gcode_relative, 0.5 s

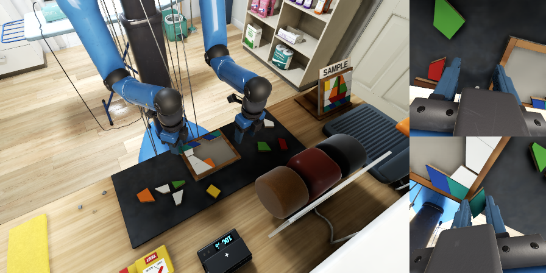R 433 -103 848, 0 0 -100, 67 -74 0, 25. L 508 144 847, -1 0 -100, 6 -100 0, 53. Base. Camera 836 -210 1449, -53 29 -80, 48 88 0

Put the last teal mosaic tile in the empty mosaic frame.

T1 G91 G1 X-5.3 Y91.1 Z-6.3 A-0.1 B-0.2 C41.5 S20.0
T2 G91 G1 X43.5 Y53.9 Z-12.7 A0.5 B0.0 C47.9 S53.4
